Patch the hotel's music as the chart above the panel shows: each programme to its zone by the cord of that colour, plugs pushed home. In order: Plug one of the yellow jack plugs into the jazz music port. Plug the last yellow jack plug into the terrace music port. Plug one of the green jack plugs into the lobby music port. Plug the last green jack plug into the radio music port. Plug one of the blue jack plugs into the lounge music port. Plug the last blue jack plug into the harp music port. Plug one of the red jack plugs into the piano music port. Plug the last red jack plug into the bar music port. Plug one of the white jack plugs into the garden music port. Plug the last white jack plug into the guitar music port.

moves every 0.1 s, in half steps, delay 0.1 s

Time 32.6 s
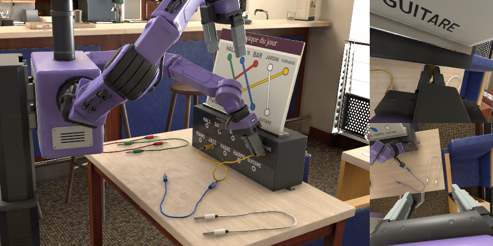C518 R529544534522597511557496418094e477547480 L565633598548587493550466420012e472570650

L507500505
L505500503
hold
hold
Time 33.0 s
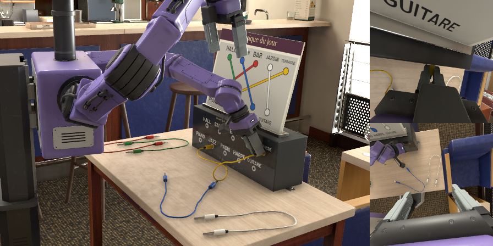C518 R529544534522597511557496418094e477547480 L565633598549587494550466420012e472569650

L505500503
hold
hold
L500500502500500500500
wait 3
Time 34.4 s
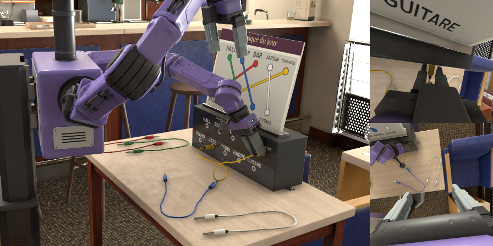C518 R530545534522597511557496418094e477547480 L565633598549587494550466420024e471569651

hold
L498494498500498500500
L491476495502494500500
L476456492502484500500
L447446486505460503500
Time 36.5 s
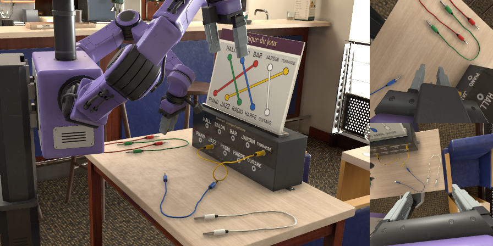C518 R530545534522597511557496418094e477547480 L489631644478593529558489581030e452544686

L371556604488396504500
L387566588488402502500
L410574568488410502500
L438574545490428502500
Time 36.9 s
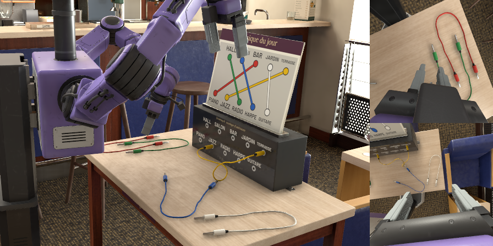C518 R530545534522597511557496418094e477547480 L469639661467594507508495600030e432552708

L464566526494446501500
L482546511498466500500
hold
hold
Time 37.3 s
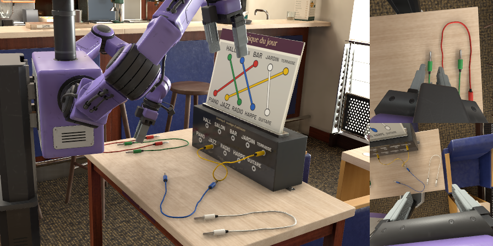C518 R530545534522597511557496418094e477547480 L461650667467594491473500596030e420561717

hold
hold
hold
L504520499500492498500
L506538497500484498500
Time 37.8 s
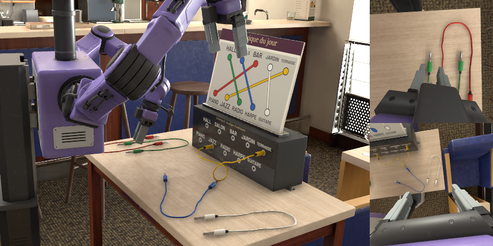C518 R530545534522597511557496418094e477547480 L461651667467594491472500596030e419562717

L506552497500482498500
L504552497
L502542500500492500500
L500530500
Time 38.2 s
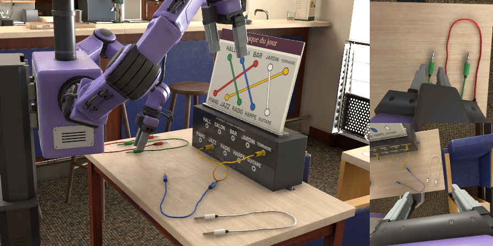C518 R530545534522597511557496418094e477547480 L462658666468594488464500593030e421565718

hold
L500508500
hold
hold
L500502500500500500470
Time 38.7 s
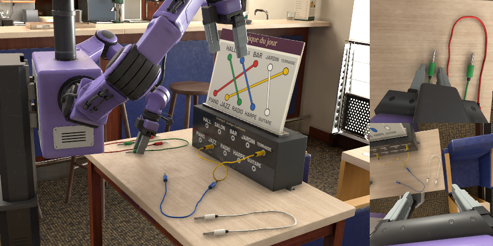C518 R530545534522597511557496418094e477547480 L462661666468594487463500593030e422566717

hold
hold
hold
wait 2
L500476500500504500500
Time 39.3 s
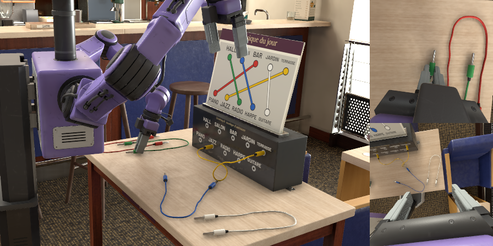C518 R530545534522597511557496418094e477547480 L462661666469594487463500593012e422566717

L504450499500510500500
L514416498500532500500
L524396496500556500500
L535398492500582500500
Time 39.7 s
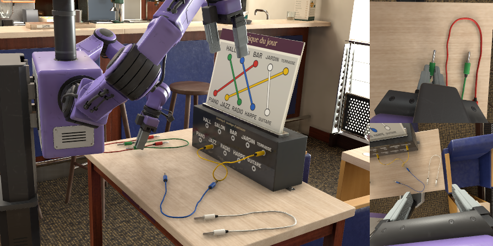C518 R530545535522597511557496418094e477547480 L462655666468594489467500594012e421564717

L545410491500598500500
L551432488500608502500
L555448487500612502500
L554460485500614500500
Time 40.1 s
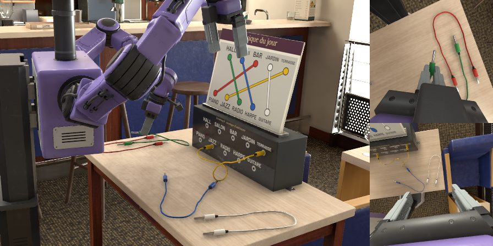C518 R530545534522597511557496418094e477547480 L468641665467594504513500599012e428553711

L556466483500614500500
L553472479500614500500
L555476479500614500500
L557482476500614500500
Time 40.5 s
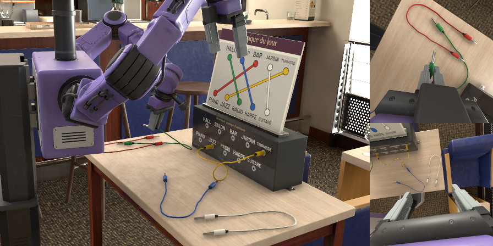C518 R530545534522597511557496418094e477547480 L476635663473594521562500578012e437545702

L559486476500614500500
L561488478500616498500
L562490480500614498500
L564492483500614498500
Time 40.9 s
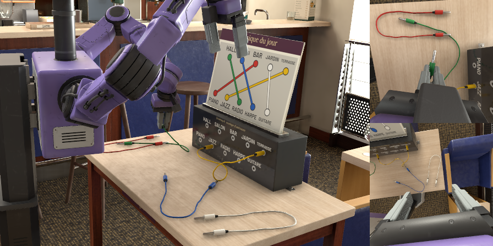C518 R530545534522597511557496418094e477547480 L485632659490594533596500529012e440541695

L565494487500614500500
L572496494500614500500
L577498501500612500500
L583504513500602500500
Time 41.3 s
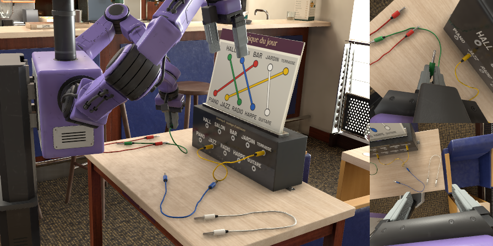C518 R530545534522597511557496418094e477547480 L496631656513594531592500461012e440539694

L585510525500588498500
L578514532500566498500
L566514532500544498500
L544512523500524500500
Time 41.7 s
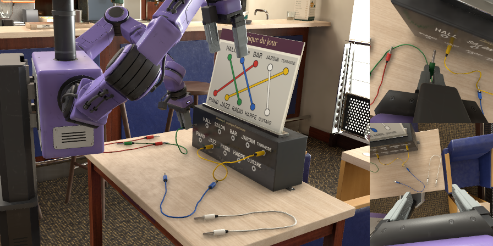C518 R530545534522597511557496418094e477547480 L509632658527594521562500422012e439542698

hold
hold
L502500502
hold
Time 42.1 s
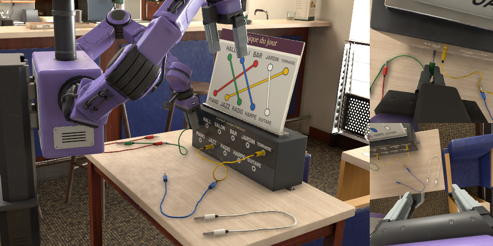C518 R530545534522597511557496418094e477547480 L514634661529594518553500415012e440545699

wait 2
L502500502
L505500503
L509500507
L511500508
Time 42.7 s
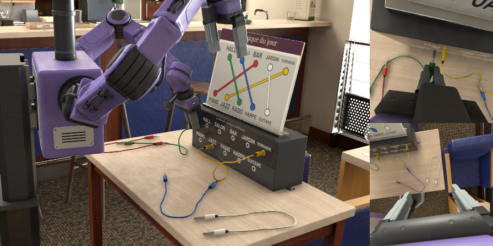C518 R530545534522597511557496418094e477547480 L515634661529594518553500415012e440545699

L511500508
L511500508
L511498508
L511500508
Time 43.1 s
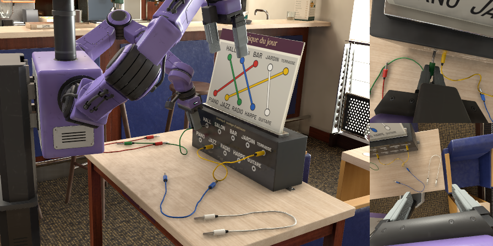C518 R530545534522597511557496418094e477547480 L516634662529594518553500415012e441545699

L511500508
L511500508
L512500510
L514500510
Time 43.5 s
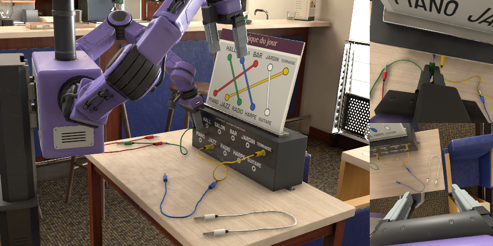C518 R530545534522597511557496418094e477547480 L518634663529594518553500415012e441546698

L516500512
L516500512
L514500512
L516500512
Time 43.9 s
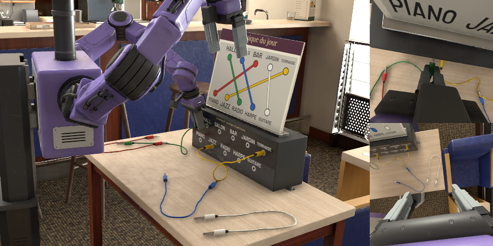C518 R530545534522597511557496418094e477547480 L520634664528594518553500415012e442546698

L519500515
L521500517
L523502518
L523502516
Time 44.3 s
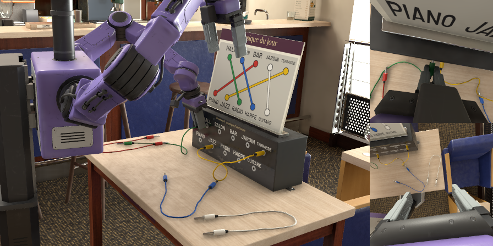C518 R529544534522597511557496418094e477547480 L520633665528595517553500415012e442547698

L516500514
hold
L507500507
L503500504
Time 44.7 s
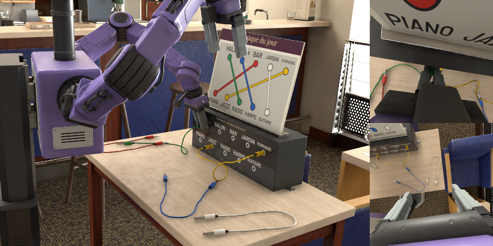C518 R529544534522597511557496418094e477547480 L522634666528594517553500415012e443547698

L500500502
L496500501
hold
hold
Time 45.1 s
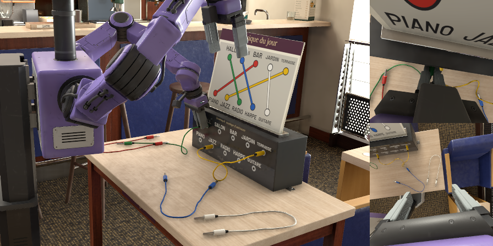C518 R530545534522597511557496418094e477547480 L522634666528594518553500415012e443547698

hold
hold
L496500501500500500512
hold
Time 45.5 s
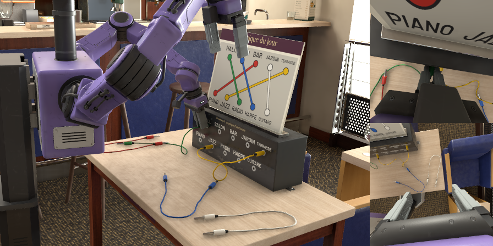C518 R530545534522597511557496418094e477547480 L522634666529594518553500415012e442547698

hold
hold
L495488497500496500500
L486468490500492500500
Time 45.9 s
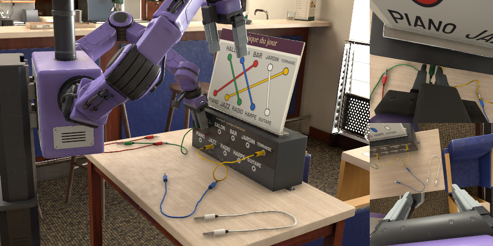C518 R530545534522597511557496418094e477547480 L522634666529594518553500415024e442547698

L465450482500476500500
L435442472500452500500
L410454470502424500500
L393472475502404500500
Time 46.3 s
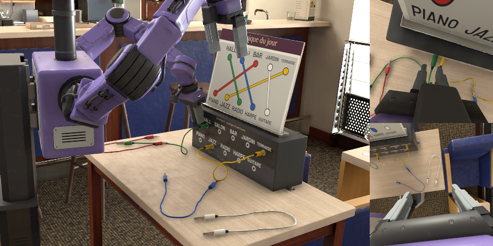C518 R530545534522597511557496418094e477547480 L516627664526594522565499424024e440543698

L387490490502392500506
L386502507502386500500
L387510525502384502500
L387514539502384502500
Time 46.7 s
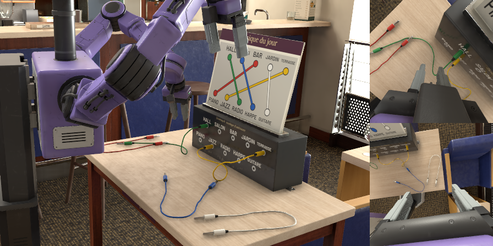C518 R530545534522597511557496418094e477547480 L501625662514594532593499462030e437537695

L388518549502384502500
L387520555502384502500
L388524559502384502500
L389526563500384502500
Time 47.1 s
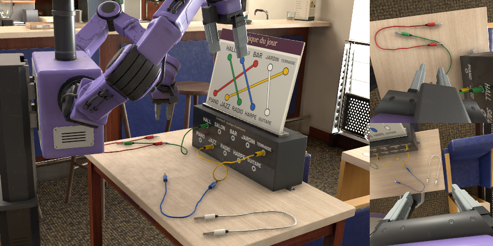C518 R530545534522597511557496418094e477547480 L482627670490594534595499530030e432538699

L391532563500384502500
L392536560501384504500
L398544555501384504500
L403554550501386504500
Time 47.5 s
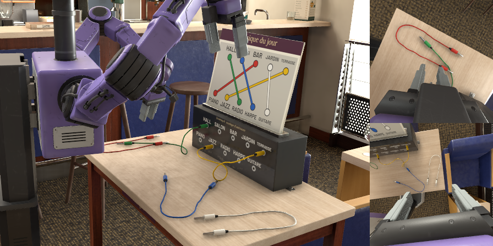C518 R530545534522597511557496418094e477547480 L468631678474594524567500574030e420543709

L416564544501392504500
L431574536501402504500
L449576525501416504500
L468574513500434502500
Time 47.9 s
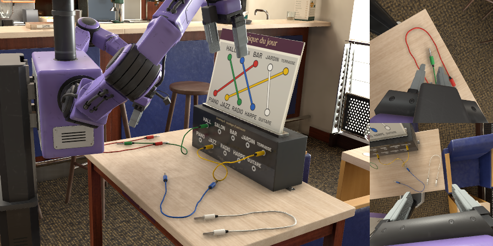C518 R530545534522597511557496418094e477547480 L453642686464593502508501600030e406554717

L481560507502456502500
L492538501
L496518501
L500506500500496500500
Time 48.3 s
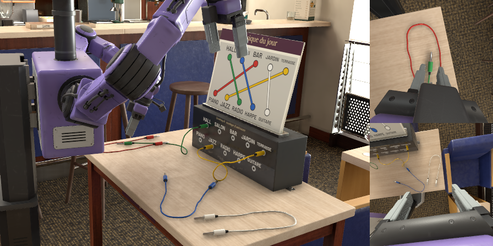C518 R530545534522597511557496418094e477547480 L450650688463593494485500599030e401562720

hold
hold
hold
L500518500500494500500
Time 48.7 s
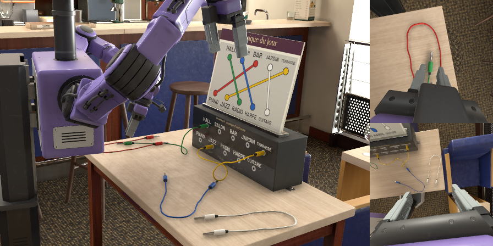C518 R530545534522597511557496418094e477547480 L450651688463593493483500599030e401562720

L502536498500488500500
L502550498500486500500
L502550500
L502540500
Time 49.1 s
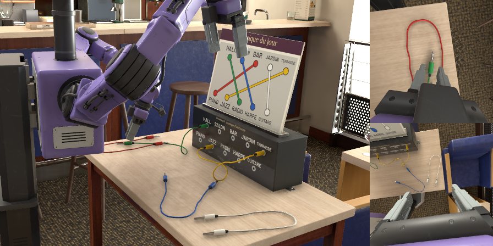C518 R530545534522597511557496418094e477547480 L450656688463593491478500598030e402564721

L500528500
hold
hold
L500502500
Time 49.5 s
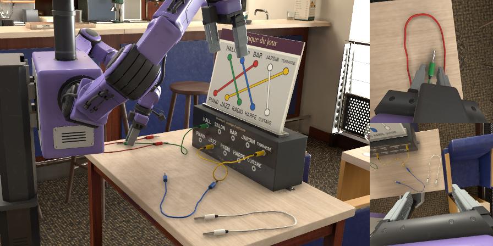C518 R530545534522597511557496418094e477547480 L450660688464593491477500597030e405565721

hold
L500500500500498500470
hold
hold
L500500500500500500500
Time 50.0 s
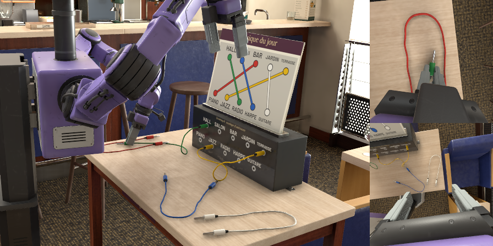C518 R530545534522597511557496418094e477547480 L450661688464593491476500597012e405565721

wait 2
L499476496500504500500
L498448488500510500500
L500414465500528500500
L502394439500550500500
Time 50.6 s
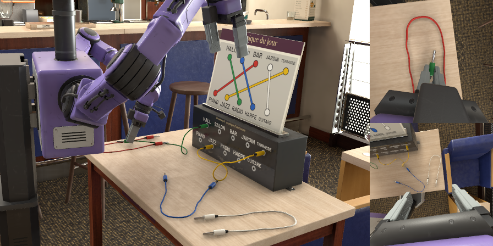C518 R530545534522597511557496418094e477547480 L450658687464593491478500597012e404565721

L510392411500578502500
L517402392500598502500
L529420382500610502500
L541436380500616502500
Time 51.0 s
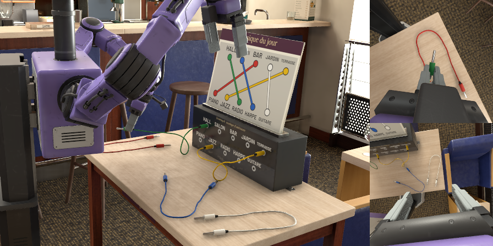C518 R530544534522597511557496418094e477547480 L452640674464593507518499598012e410554717

L556448383498616500500
L569456387498618500500
L583462391496618501500
L596466395498618500500
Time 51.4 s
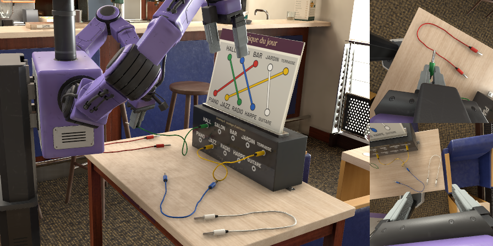C518 R530545534522597511557496418094e477547480 L459633659472592526566499575012e430542704

L609470399498618500500
L618472404498618500500
L629476408498618500500
L638480414498620500500
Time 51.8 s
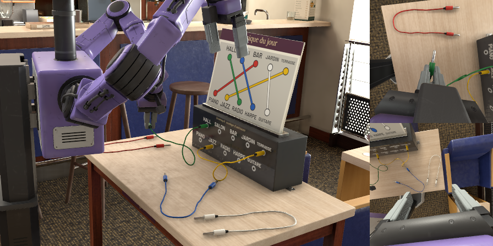C518 R530545534522597511557496418094e477547480 L476627641494592538599500515012e444536687

L650488427498620500500
L660494439498620500500
L671508466498612498500
L677524491498604498500
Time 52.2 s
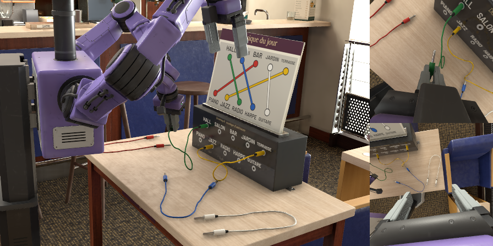C518 R530545534522597511557496418094e477547480 L495625631514593535592501461012e451535676

L666552525498584498500
L649578544500566498500
L611602549499542496500
L575614538499526496500
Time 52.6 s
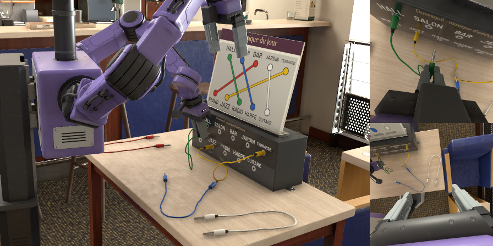C518 R530545534522597511557496418094e477547480 L523633632529593523560501420012e457544676

L540608524
L518590511
L507558505
L502532502
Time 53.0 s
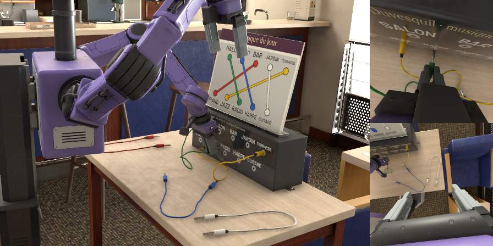C518 R530545534522597511557496418094e477547480 L530648636531593520553500416012e462554677

hold
hold
hold
hold
hold
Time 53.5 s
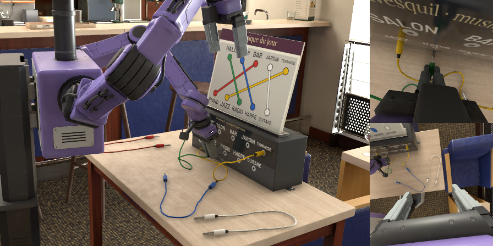C518 R530545534522597511557496418094e477547480 L530651636532593520553500415012e463557677

L500500502
L505502503
L507502507
L510502509
L511500508
L511500508
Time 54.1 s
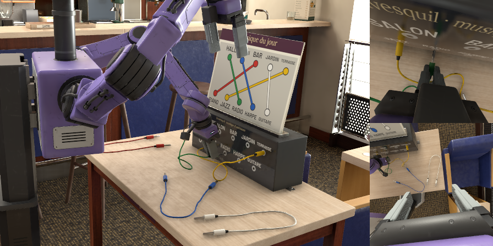C518 R530545534522597511557496418094e477547480 L531651636532593520553500415012e463557677

L511500508
L512500510
L512502510
L512502510
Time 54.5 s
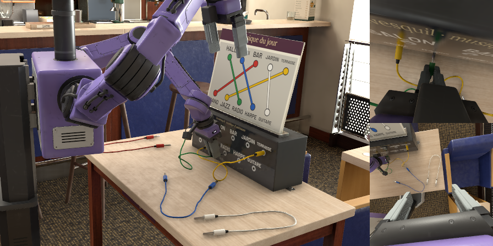C518 R530545534522597511557496418094e477547480 L533651637532593520553500415012e463558677

L511502508
L514500510
L514500512
L516502514
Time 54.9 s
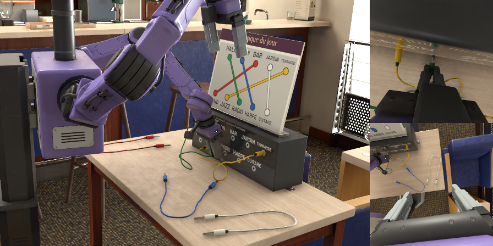C518 R529544534522597511557496418094e477547480 L535651638532593520553500415012e464558677

L516502512
L514502512
L516502514
L521502515
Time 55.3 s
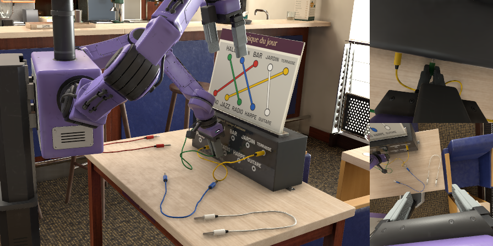C518 R529544534522597511557496418094e477547480 L536651639531593519553500415012e464559677

L523502516
L525502518
L519502515
hold
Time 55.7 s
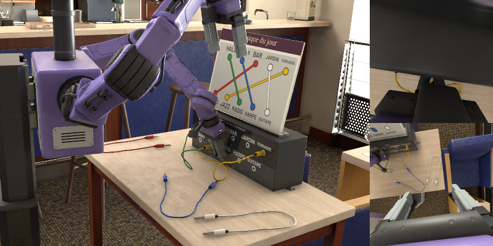C518 R529544534522597511557496418094e477547480 L538651641531593520553500415012e464560677

L510502509
L505502505
L503502504
L498502500
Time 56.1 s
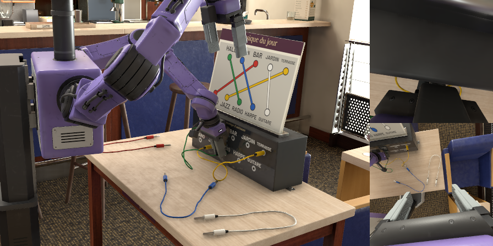C518 R529544534522597511557496418094e477547480 L538651641531593519553500415012e464560677

hold
L496502501
hold
hold
